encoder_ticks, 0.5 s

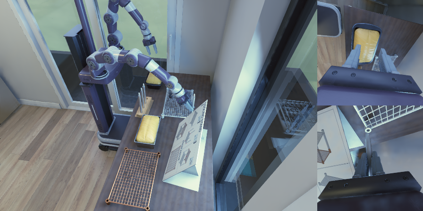R joints 13 63 9 51 1 17 -1, 736 -343 986, 62 -14 -77, 22 98 0, 14. L joints -3 -1 13 130 8 22 -94, 385 159 1094, 29 -7 -96, 96 2 28, 49. Torso joints 769. Base. Camera 691 -1231 1851, -14 71 -69, 98 17 -2
2195,2767,2150,2631,2058,2238,2033,14,2013,2038,2196,3524,2145,2293,978,49,769,0,0,2048

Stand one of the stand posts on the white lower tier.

2190,2782,2153,2625,2047,2226,2047,0,2013,2038,2196,3524,2145,2293,978,49,769,0,0,2048
